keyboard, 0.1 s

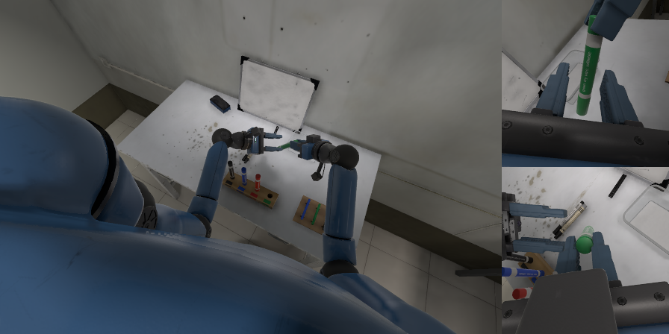R 170 624 447, -41 63 66, 91 20 37, 19. L 107 651 471, 93 33 16, 0 44 -90, 39. Base. Camera 1604, 0 87 49, 100 0 0

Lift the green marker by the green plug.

R> j1 x19 L> d1
